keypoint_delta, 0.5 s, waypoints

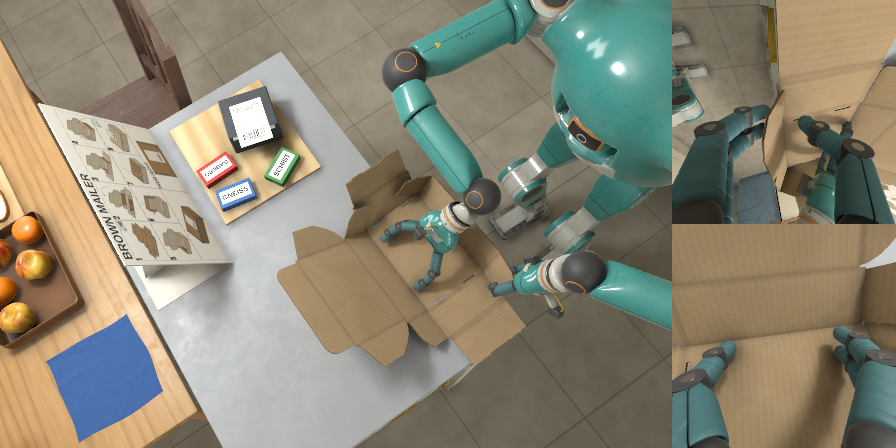R 47 1217 381, -63 72 -30, -48 -5 88, 110, tips 0 -63 146, 12 61 147, -12 66 146. L 247 1190 321, -39 90 18, -85 -27 -46, 30, tips 0 24 145, 12 -23 146, -12 -24 147. Base. Camera 2018, -8 93 36, 100 8 0

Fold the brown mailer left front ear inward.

R496515501500502507507503495t500503501i500498500m500493501 L448474511508504496493496506t500499499i500500500m500501500 B500500500
